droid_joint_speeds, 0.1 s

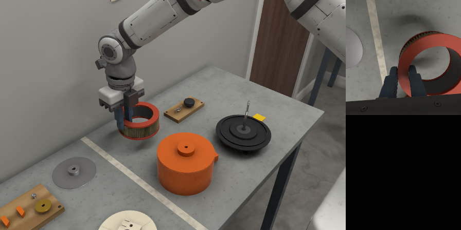R joints -18 50 80 0 50 18, 671 202 98, 1 1 -100, 0 -100 -1, 18. Torso joints 589. Base. Camera 126 614 632, 53 -59 -60, -74 -68 1

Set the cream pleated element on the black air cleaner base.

[0.17, -0.63, 0.76, 0.00, -0.13, -0.17, 0.88, 0.000, 0.000, 0.000, 0.00]
